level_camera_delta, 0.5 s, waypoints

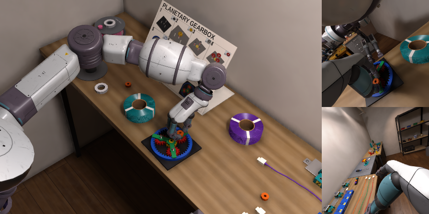R 219 869 324, 66 62 43, 54 2 -84, 119, tips 21 -14 152, 30 130 154, 6 130 155. L 78 1087 916, 1 100 -2, 82 0 57, 16, tips 21 -41 152, 33 -77 154, 9 -77 154. Base. Camera 1143, 0 72 69, 100 0 0

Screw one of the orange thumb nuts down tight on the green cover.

R499500501500500500500t500500500m500500500 L499498499502592501502t500502500i500499500m500499500 B500500500
